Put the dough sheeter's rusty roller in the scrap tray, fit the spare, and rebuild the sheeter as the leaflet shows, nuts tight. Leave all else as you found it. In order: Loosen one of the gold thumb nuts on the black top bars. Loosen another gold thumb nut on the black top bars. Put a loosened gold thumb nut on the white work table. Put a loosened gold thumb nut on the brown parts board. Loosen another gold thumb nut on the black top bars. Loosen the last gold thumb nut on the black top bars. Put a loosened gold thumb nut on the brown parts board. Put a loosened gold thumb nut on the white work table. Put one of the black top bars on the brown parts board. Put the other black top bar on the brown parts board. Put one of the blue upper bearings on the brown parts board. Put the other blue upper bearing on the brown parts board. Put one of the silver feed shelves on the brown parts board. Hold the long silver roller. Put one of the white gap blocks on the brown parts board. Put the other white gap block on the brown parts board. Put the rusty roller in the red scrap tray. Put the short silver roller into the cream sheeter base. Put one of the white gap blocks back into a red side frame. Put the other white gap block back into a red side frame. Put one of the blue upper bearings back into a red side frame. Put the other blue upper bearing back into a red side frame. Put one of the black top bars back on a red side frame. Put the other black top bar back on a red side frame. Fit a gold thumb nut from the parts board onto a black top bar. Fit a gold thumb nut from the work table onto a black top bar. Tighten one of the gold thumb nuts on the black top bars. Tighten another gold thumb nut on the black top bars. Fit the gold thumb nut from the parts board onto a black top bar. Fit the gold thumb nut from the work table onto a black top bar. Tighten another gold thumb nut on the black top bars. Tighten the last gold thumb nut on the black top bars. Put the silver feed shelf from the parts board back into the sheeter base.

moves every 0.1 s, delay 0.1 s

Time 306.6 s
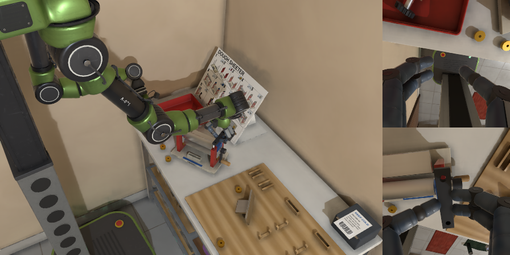C544 R530767513503600499585497447013t500484628i512514630m488514630e471695458 L448772546500600500555500416037t500528646i512473647m488474647e363706521

R498508500
hold
R499503499
hold
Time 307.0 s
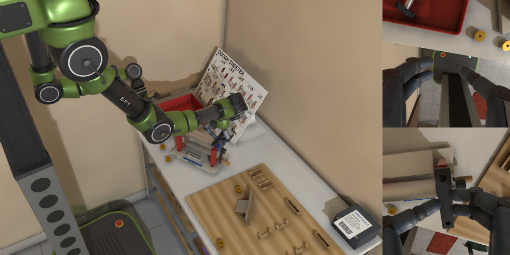C544 R530769513503600500585497447013t500484628i512514630m488514630e471695458 L448772546500600500555500416037t500528646i512473647m488474647e363706521

hold
hold
hold
Rt500508497i500492496
R499501500
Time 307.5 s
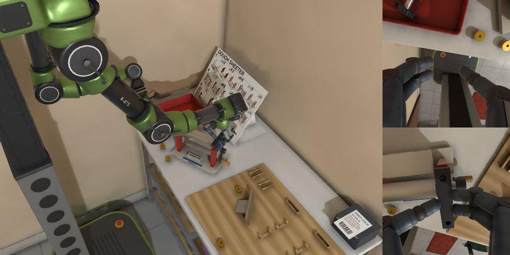C544 R529770513503600500585497447013t500484628i512514630m488514630e471695458 L448772546500600500555500416037t500528646i512473647m488474647e363706521

R499505500
R498510500
R498514499
R499514499t500504498i500496498m500496498
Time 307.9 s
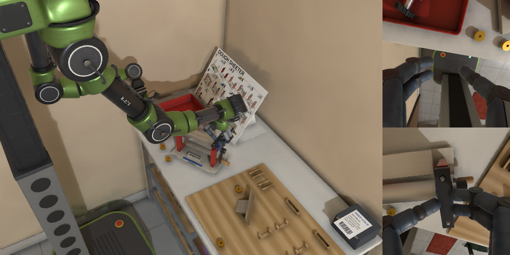C544 R529772513503600500585497447013t500484629i512514630m488514630e471695458 L448772546500600500555500416037t500528646i512473647m488474647e363706521

R499509499500499500500t500500499i500499500m500499500
Rt500499500i500501500m500501500
Rt500498500i500503500m500503500
R499493500t500496500i500504500m500504500
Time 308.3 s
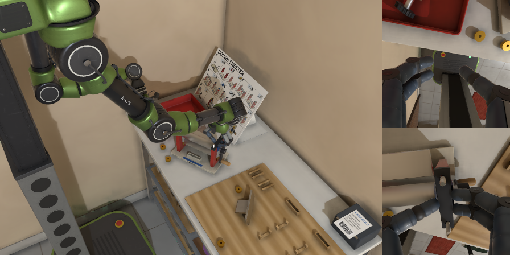C544 R529775513503600500585497447016t500482629i512515631m488515631e472694459 L448772546500600500555500416037t500528646i512473647m488474647e363706521

R499481500t500494500i500507500m500507500
R499470500i500505500
R499465499t500498501
R499470499m500501500
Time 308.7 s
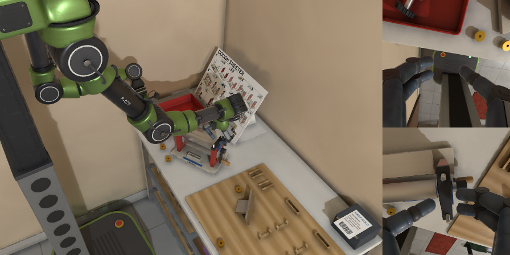C544 R529769513503600500585497447027t500477629i512521631m488521631e471695458 L448772546500600500555500416037t500528646i512473647m488474647e363706521

R499481499
R499491499
hold
hold
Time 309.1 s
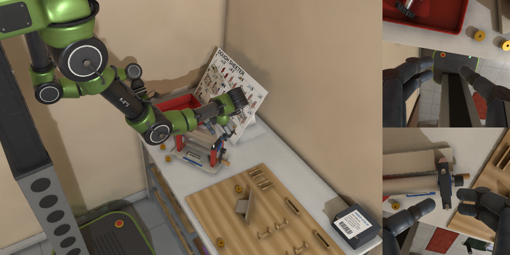C544 R529763513503600500585497447028t500477630i512522631m488522631e470696458 L448772546500600500555500416037t500528646i512473647m488474647e363706521

hold
Rt500498502i500502502m500502502
Rt500486511i500513511m500513511
Rt500468517i500532517m500532517
Rt500457513i500540514m500540514
